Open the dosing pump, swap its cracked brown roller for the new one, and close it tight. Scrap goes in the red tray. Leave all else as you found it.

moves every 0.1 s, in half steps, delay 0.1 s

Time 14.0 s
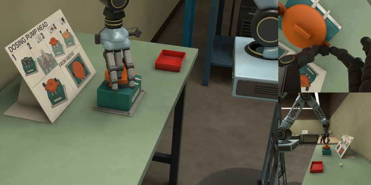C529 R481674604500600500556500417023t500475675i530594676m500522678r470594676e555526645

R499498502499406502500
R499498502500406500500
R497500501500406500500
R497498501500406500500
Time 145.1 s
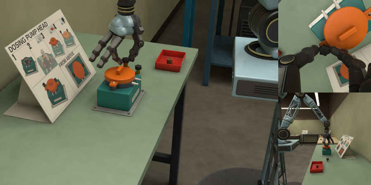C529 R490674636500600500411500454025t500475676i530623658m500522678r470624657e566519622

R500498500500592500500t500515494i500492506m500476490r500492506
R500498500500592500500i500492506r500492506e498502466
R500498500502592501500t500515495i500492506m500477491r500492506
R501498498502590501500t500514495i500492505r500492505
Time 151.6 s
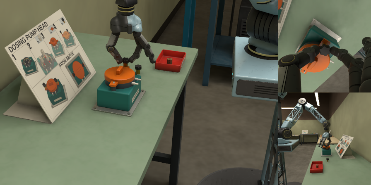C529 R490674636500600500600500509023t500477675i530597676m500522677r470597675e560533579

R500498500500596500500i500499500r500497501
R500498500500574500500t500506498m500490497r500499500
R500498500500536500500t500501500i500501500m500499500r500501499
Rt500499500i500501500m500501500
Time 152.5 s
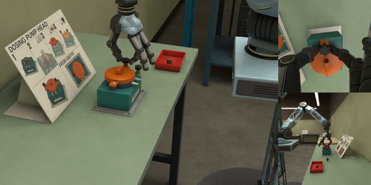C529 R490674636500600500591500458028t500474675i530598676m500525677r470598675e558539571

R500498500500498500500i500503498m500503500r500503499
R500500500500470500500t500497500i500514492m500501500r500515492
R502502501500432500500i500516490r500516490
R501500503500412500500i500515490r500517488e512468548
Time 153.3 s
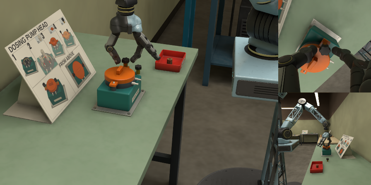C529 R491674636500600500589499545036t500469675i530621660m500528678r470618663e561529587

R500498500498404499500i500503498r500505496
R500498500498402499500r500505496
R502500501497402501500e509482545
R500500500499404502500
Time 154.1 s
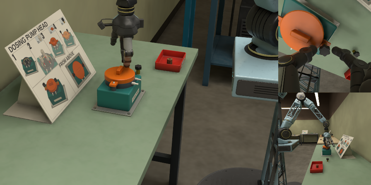C529 R490674636500600500462500593036t500469675i530625657m500528678r470623659e565522607

R500500500500408500500t500503500m500497500
R500500500500408500500t500504500m500496500r500502498
R500500500498428499500
R499500502498466499500t500504501m500496501
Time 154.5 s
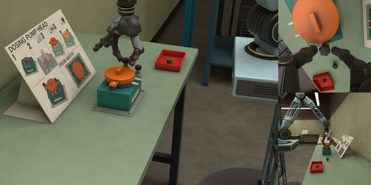C529 R490674636500600500412500547031t500472675i530625657m500526678r470622659e565520614

Rt500504501m500496501
Rt500504500m500496500
Rt500508497i500498502m500487495r500501499
R500500500500522500500t500516494i500494505m500475489r500497502
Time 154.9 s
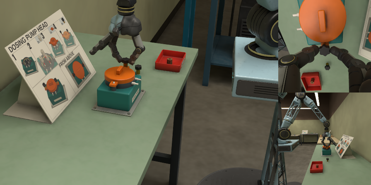C529 R490674636500600500408500540025t500475676i530625657m500523679r470622660e565520615

R500500500500556500500t500516493i500492507m500475489r500493506
R500498500502580501500t500516494i500492506m500476490r500492506e498506466
R500498500502588501500t500515495i500492506m500477491r500494504
R500498500500588500500t500514495i500492506m500478491r500495503
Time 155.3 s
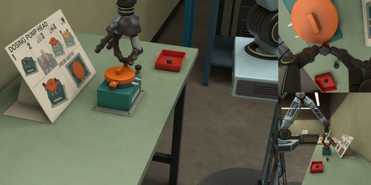C529 R490674636500600500435500576022t500476675i530616664m500522677r470613667e565522609

R500498500500586500500i500492505m500478492r500493504
R500498500502586501500i500492505m500479492r500492505
R500498500502586501500t500513495i500493504r500492505e495510456
R500498500500586500500i500492504m500480492r500493504
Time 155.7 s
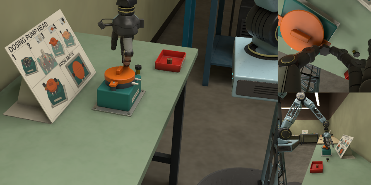C529 R491674636500600500496500600022t500476675i530606671m500522678r470605672e564523601

R500498500500588500500t500512496i500493504r500496502
R500498500500576500500i500494503m500481493
R500498500500554500500i500495502r500498501
R500498500500538500500
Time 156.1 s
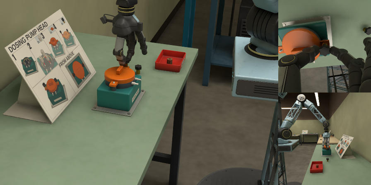C529 R491675636500600500553500585023t500476675i530599675m500522678r470599675e562526594

R500498500500534500500i500497501r500498501
R500498500500534500500
R500498500500534500500
R500498500500536500500
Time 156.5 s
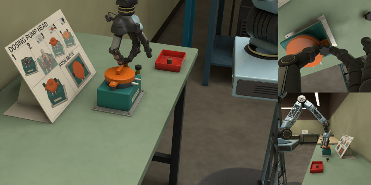C529 R491675636500600500574500567023t500476676i530595676m500522678r470598675e562527590

R500498500500536500500t500511496m500482493r500499500
R500498500502534501500e498514472
R500496500500534500500r500499500
R500498500500536500500r500498501
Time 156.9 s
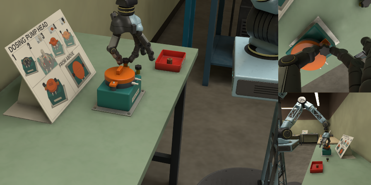C529 R491675636500600500589500545023t500476676i530595676m500522678r470596676e561530585

R500498500500536500500
R500496500500536500500
R500498500500536500500
R500498500500530500500
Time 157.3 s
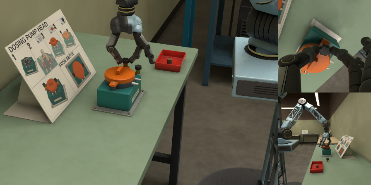C529 R490675636500600500598500520023t500476676i530595676m500522678r470595677e560532581

R500496500500522500500
R500498500500516500500
R500500500500496500500
hold
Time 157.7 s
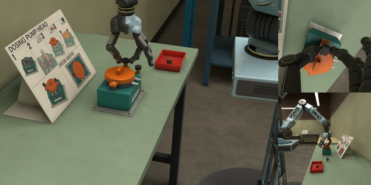C529 R490675636500600500600500507023t500476676i530595676m500522678r470595677e560533579

hold
hold
hold
Rt500507498m500487496
Rt500502499m500497499
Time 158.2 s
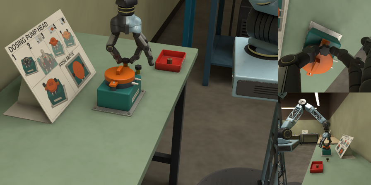C529 R490675636500600500599500510026t500475676i530595676m500524678r470595677e560533580

Rt500499500m500501500
hold
Rt500499500
Rt500499500m500501500
Rt500496500m500503500
R502496501t500493500i500512494m500507500r500512493
R502482501i500520489m500505500r500517491
R499464502t500496500i500520488r500520488
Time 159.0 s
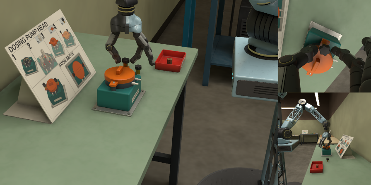C529 R491673636500600500599500510037t500469676i530605671m500530678r470604672e561532580

R501446504500498500500i500516489r500517488
R503442509500490500500i500511491r500512490
R508466528500462500500i500508494r500509493
R511500544500434500500
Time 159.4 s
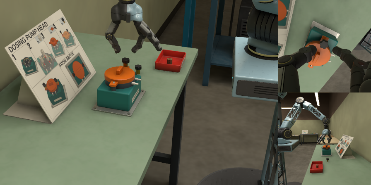C529 R491663639500600500597500523039t500468676i530622659m500530678r470622659e568527585

R513518550500422500500i500503498r500503498
R513522550500422500500
R515522551500424500500
R515522551500424500500
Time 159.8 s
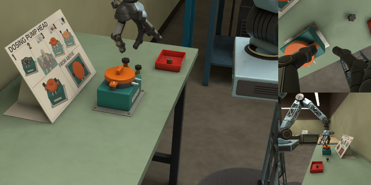C529 R494667650500600500567500574039t500468676i530623658m500530678r470624658e565523600

R515522551500424500500i500502498
R513522550500424500500i500502498
R513522550500424500500e487500548
R515522551500424500500e487500548
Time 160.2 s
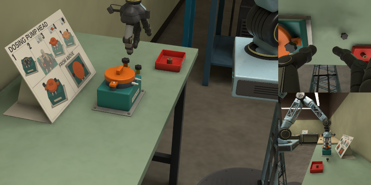C529 R497672662500600500515500599039t500468676i530623659m500530678r470624658e562522612

R516522549499424502500e488500551
R513522550499424502500i500503497e489500553
R512526546500424500500
R512528542500426500500
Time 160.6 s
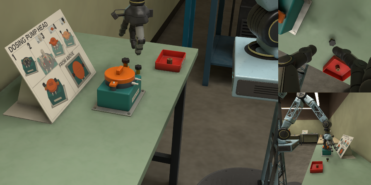C529 R500678672500600500457500590039t500468676i530623659m500530678r470624658e559523623

R511540537500442500500
R509554532501460503500
R506554519499478502500
R504544508500494500500
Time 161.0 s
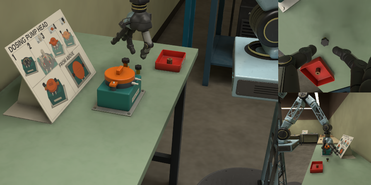C529 R502688679500600499430500571039t500468676i530622659m500530678r470624658e553527633

R501524503
R500510500
hold
hold
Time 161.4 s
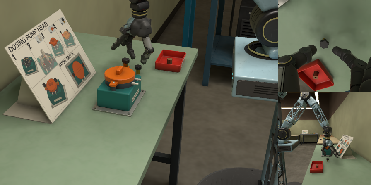C529 R502692679500600500430500571039t500468676i530622659m500530678r470624658e550528634

R500508500500512500500t500501500i500502498m500499500
R500518500500524500500t500502500m500496499
R500532500500522500500t500505499i500499501m500491498r500497502
R500540500500516500500t500501500i500504496m500499500r500501499
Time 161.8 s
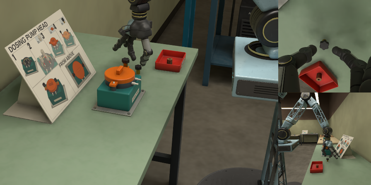C529 R502696679500600500439500580034t500469676i530621660m500527678r470623659e547531634

R500536500500510500500i500504496r500503497
R502526501t500501501i500504497m500500501r500505496
R502514501t500504500m500496500
Rt500505500m500495500
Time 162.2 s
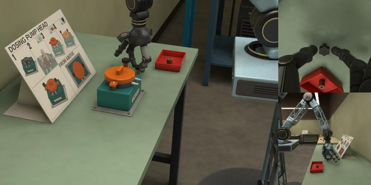C529 R502702679500600500443500582031t500471676i530623658m500525678r470624658e542534636

Rt500505500m500496500
Rt500503499m500496499
Rt500510497i500495504m500485495r500497503
Rt500516494i500493506m500475489r500493506
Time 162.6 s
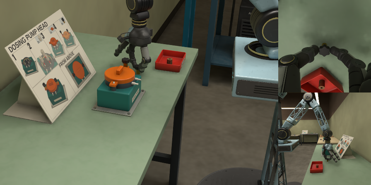C529 R502702679500600500443500582024t500475676i530624658m500522678r470624658e542534636

R500496500t500515495i500493506m500477491r500493506
R500478500i500492506m500479492r500492506
R499460497500496500500t500513496i500492506m500481493r500492506
R490446491500480500500t500512496i500492506r500492506
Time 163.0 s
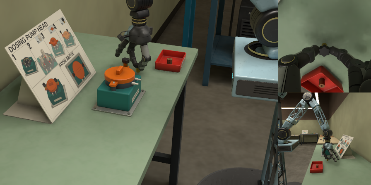C529 R502697679500600500442500581022t500476675i530614665m500521677r470615665e546531634

R481442481500458500500t500511496i500492505m500482493r500492505
R469450467500434500500t500510497i500492505m500483494r500492505
R461462458500414500500i500492505m500484495r500494504e528484492
R458468455500406500500i500492505r500493504e520488496
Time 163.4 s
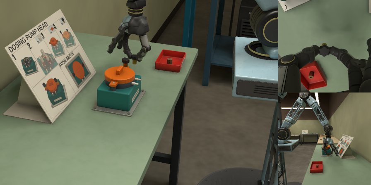C529 R496686673500600500411500546022t500476675i530605672m500521678r470606671e554526632

R457468452500406500500t500509497m500485495r500495503
R456466454500406500500i500497501m500486495r500498501
R458468453498406499500t500508497m500487495r500498501
R461468452498406499500t500507498i500499500m500488496
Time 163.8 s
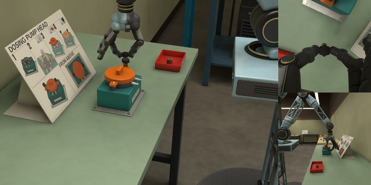C529 R486679662500600500403500475022t500476675i530599675m500521678r470601674e557524633

R465468453499406502500i500497501
R468468450499406502500i500496502r500498500
R472468449498406499500
R477468448498406499500t500507498m500489496r500498501
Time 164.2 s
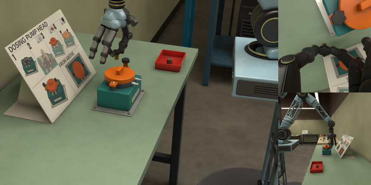C529 R479672651500600500445500417023t500476676i530596676m500521678r470598675e560522635

R481468448499406502500r500496502e515492501
R486468445499404502500
R490468440500404500500r500497501
R495468444500406500500
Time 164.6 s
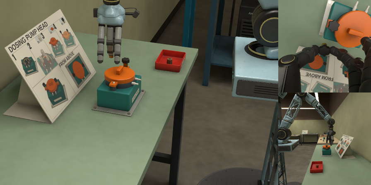C529 R476665639500600500515500401023t500475676i530595677m500521678r470595676e564521636

R499468443498406499500
R505468441498406499500
R507468439500406500500
R511468439500406500500
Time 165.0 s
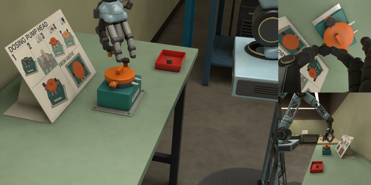C529 R477658626500600500577501436023t500475676i530595677m500521678r470594676e568519636

R511468439498406499500
R510474442498406499500
R510482449498410499500
R509490465498438499500
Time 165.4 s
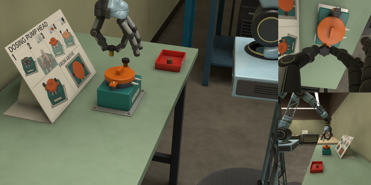C529 R479652613500600500600500503023t500475676i530595677m500521678r470594676e571517637

R505498485498466499500
R502502492500480500500e495506530
R501502492500482500500e488510549
R500502494498482499500e487512553
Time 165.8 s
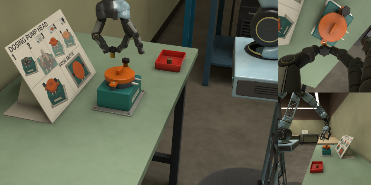C529 R480652610500600501597500524023t500475676i530595677m500521678r470594676e570518642

R501500492498482499500e488514551
R502502492498482499500e487516553
R502502494500482500500e487518553
R502502492500480500500e485520552
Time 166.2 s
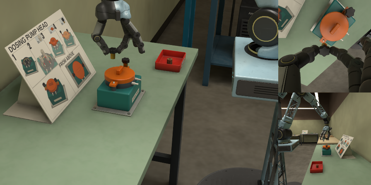C529 R481653609500600500593500537023t500475676i530595677m500521678r470594676e567522653

R503516484500484500500e473526550
R506546475500490500500e452538550
R504562476498494499500e445544545
R502556486e454540540
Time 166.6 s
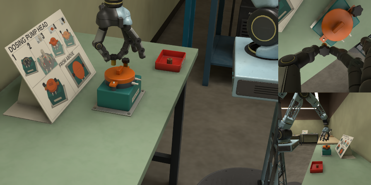C529 R481661604500600500589500546023t500475676i530595677m500521678r470594676e558530664

R501534496e472528529
R500514500499500502500e489512513
Re499502504
hold
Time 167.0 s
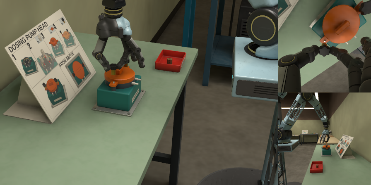C529 R481666604500600500589500546023t500475676i530595677m500521678r470594676e555533668

hold
R502502501
R504506501
R503508503
R501510503
